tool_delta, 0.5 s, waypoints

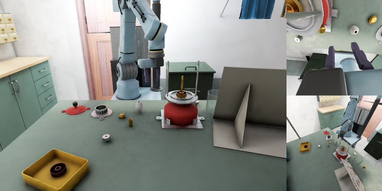R 53 243 769, 2 100 -7, -96 0 -27, 40. Base. Camera 405, -1 39 92, 100 3 0

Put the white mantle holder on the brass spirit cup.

R480563578500493469500 B500500500
